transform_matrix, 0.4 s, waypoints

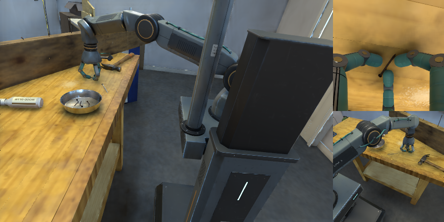R 331 638 899, 0 0 -100, -94 34 0, 22, tips 0 -19 132, 16 10 132, -16 9 132. Camera -622 308 1339, 85 -6 -52, 0 -99 12
matrix: -0.337 -0.942 0.000 0.331 -0.942 0.337 0.000 0.638 0.000 0.000 -1.000 0.899; gripper: 0.022; thumb: 0.000 -0.019 0.132; index: 0.016 0.010 0.132; middle: -0.016 0.009 0.132

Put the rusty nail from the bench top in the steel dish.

matrix: -0.337 -0.941 0.000 0.332 -0.941 0.337 0.000 0.638 0.000 0.000 -1.000 0.898; gripper: 0.009; thumb: 0.000 -0.012 0.132; index: 0.010 0.006 0.132; middle: -0.010 0.006 0.132
